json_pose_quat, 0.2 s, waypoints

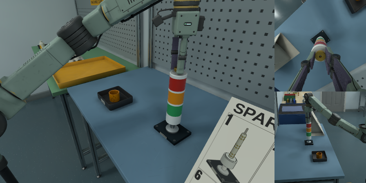R 797 -75 264, 0 0 -100, 36 93 0, 26. Base. Camera 536 -465 429, 27 83 -49, 95 -32 -2
{"arm": {"position": [0.797, -0.075, 0.264], "rotation": [0.001, -0.185, -0.983, 0.001], "gripper": 0.026}, "base": [0.000, 0.000, 0.000]}

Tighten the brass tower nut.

{"arm": {"position": [0.797, -0.074, 0.264], "rotation": [-0.003, -0.185, -0.983, -0.001], "gripper": 0.041}}
